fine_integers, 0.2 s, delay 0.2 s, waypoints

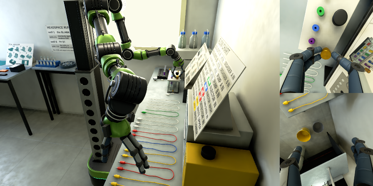R 341 -879 322, 17 -27 -95, 91 -33 26, 126, tips 0 -75 146, 12 74 147, -12 74 147. L 565 205 156, 0 0 -100, 98 19 0, 24, tips 0 21 145, 12 -20 146, -12 -20 147. Base. Camera 458 -1247 757, -13 87 -47, 99 13 -3
34127,-87857,32238,23284,15871,-169,12610,0,-7485,14559,1151,7364,14674,-1152,7364,14673,56523,20458,15601,19940,24266,-75,2394,0,2115,14469,1152,-1984,14641,-1152,-1993,14651,0,0,0

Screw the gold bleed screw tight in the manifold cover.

34174,-87846,32289,23281,15869,-170,12610,0,-7483,14560,1152,7360,14675,-1152,7360,14675,56496,20656,15601,8340,30342,-62,2653,0,2220,14471,1151,-2182,14643,-1151,-2183,14650,-2,12,4
